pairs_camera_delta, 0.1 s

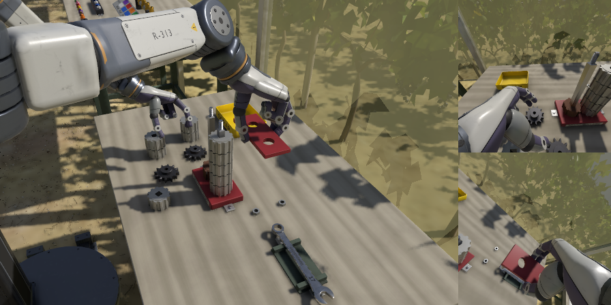R 58 -38 669, 4 87 50, 92 -23 33, 45, tips 15 16 124, 23 76 126, 6 76 125, -10 43 56, -22 41 51. L -152 -68 1016, 34 93 16, -78 37 -50, 72, tips 15 -3 124, 24 -90 125, 6 -90 125, -10 -40 66, -21 -39 60. Base. Camera 677, 1 -79 -61

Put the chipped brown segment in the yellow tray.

R: position x=-1 y=-1 z=+0 grip=-15 thumb thumb_x=+1 thumb_y=+21 thumb_z=-4 index index_x=-1 index_y=-11 index_z=-2 middle middle_x=-1 middle_y=-9 middle_z=-2 ring ring_x=+0 ring_y=+0 ring_z=-1 little little_x=+1 little_y=-1 little_z=+0 | L: position x=+44 y=+43 z=-3 rotation rx=-0.4 ry=+0.3 rz=-0.4 grip=+1 thumb thumb_x=+0 thumb_y=+1 thumb_z=+0 index index_x=+0 index_y=+0 index_z=+0 middle middle_x=+0 middle_y=+0 middle_z=+0 ring ring_x=+0 ring_y=+0 ring_z=-1 little little_x=+0 little_y=+0 little_z=+0 | base forward=+0 left=+0 turn_left=+0.0
